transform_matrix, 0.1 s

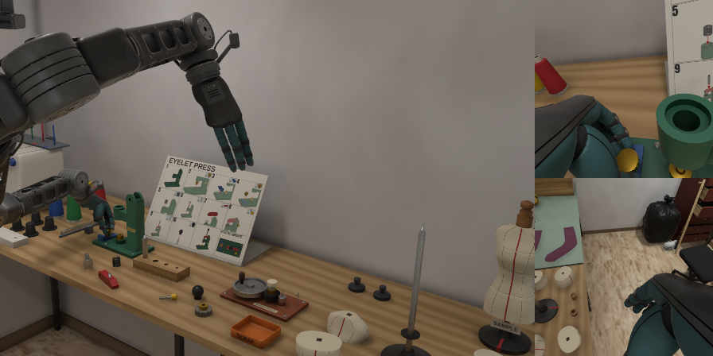R 578 12 526, 25 40 -88, 28 -90 -33, 96, tips 15 -12 123, 21 106 124, 4 106 125, -13 107 122. L 168 773 49, 28 -14 -95, -15 -98 10, 29, tips 15 -25 124, 24 -68 126, 6 -68 125, -10 -41 61. Base. Camera 543 -1082 784, 8 96 -28, 100 -8 3
right matrix: 0.927 0.279 0.250 0.578 0.162 -0.901 0.401 0.012 0.338 -0.331 -0.881 0.526; gripper: 0.096; thumb: 0.015 -0.012 0.123; index: 0.021 0.106 0.124; middle: 0.004 0.106 0.125; ring: -0.013 0.107 0.122
left matrix: 0.950 -0.145 0.277 0.168 -0.109 -0.984 -0.142 0.773 0.293 0.105 -0.950 0.049; gripper: 0.029; thumb: 0.015 -0.025 0.124; index: 0.024 -0.068 0.126; middle: 0.006 -0.068 0.125; ring: -0.010 -0.041 0.061
base: 0.000 0.000 0.000

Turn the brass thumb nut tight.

right matrix: 0.927 0.279 0.251 0.578 0.162 -0.901 0.402 0.012 0.338 -0.331 -0.881 0.526
left matrix: 0.887 0.342 0.311 0.169 0.357 -0.934 0.007 0.772 0.293 0.105 -0.950 0.049; thumb: 0.016 -0.024 0.124; index: 0.024 -0.069 0.126; ring: -0.010 -0.040 0.066
